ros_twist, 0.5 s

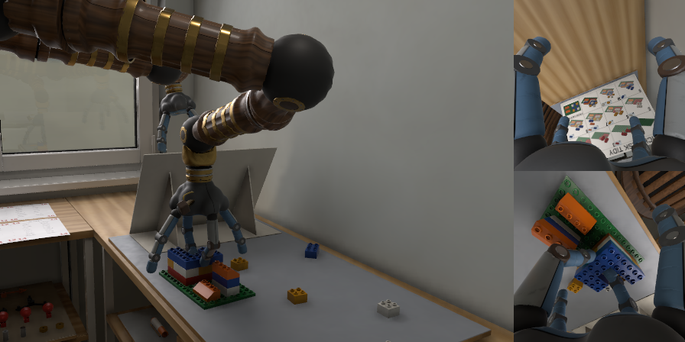R 491 -74 75, 0 0 -100, -5 100 0, 24, tips 0 -22 177, 116 0 177, 0 22 176, -115 0 177. L 724 555 254, 10 -23 -97, 92 38 1, 195, tips 0 110 179, 110 0 179, 0 -110 179, -110 0 179. Base. Camera 33 -1056 469, 52 84 -18, 85 -52 2

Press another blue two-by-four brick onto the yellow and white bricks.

right_twist: {linear: {x: 0.001, y: 0.002, z: 0.016}, angular: {x: 0.00, y: 0.00, z: 0.00}}
right_gripper: {position: 0.024}
right_thumb: {thumb_x: 0.000, thumb_y: -0.050, thumb_z: 0.028}
right_index: {index_x: 0.000, index_y: 0.000, index_z: 0.000}
right_middle: {middle_x: 0.000, middle_y: 0.068, middle_z: 0.046}
right_ring: {ring_x: 0.000, ring_y: 0.000, ring_z: 0.000}
left_twist: {linear: {x: 0.002, y: 0.000, z: -0.001}, angular: {x: 0.00, y: 0.00, z: 0.00}}
left_gripper: {position: 0.195}
left_thumb: {thumb_x: 0.000, thumb_y: 0.000, thumb_z: 0.000}
left_index: {index_x: 0.000, index_y: 0.000, index_z: 0.000}
left_middle: {middle_x: 0.000, middle_y: 0.000, middle_z: 0.000}
left_ring: {ring_x: 0.000, ring_y: 0.000, ring_z: 0.000}
cmd_vel: {linear: {x: 0.000, y: 0.000}, angular: {z: 0.000}}
